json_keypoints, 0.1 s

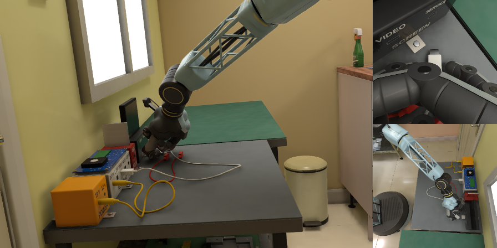R 820 -380 819, 10 -65 -75, -85 -45 27, 28, tips 0 -27 164, 30 -54 60, 0 25 178, -30 -55 59. Camera 1006 783 1126, -22 -96 -20, -97 24 -10
{"arm": {"points": [807.1, -301.9, 908.7, 840.2, -369.3, 812.0, 798.8, -390.9, 825.1], "thumb": [0.0, -26.6, 163.7], "index": [30.3, -53.6, 60.3], "middle": [0.0, 25.1, 177.7], "ring": [-30.3, -54.8, 58.6]}}

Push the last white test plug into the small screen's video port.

{"arm": {"points": [809.5, -300.6, 904.3, 842.9, -367.9, 807.4, 800.1, -390.2, 821.1], "thumb": [0.0, -27.6, 169.3], "index": [30.3, -52.6, 60.2], "middle": [0.0, 25.1, 177.8], "ring": [-30.3, -54.5, 57.6]}}
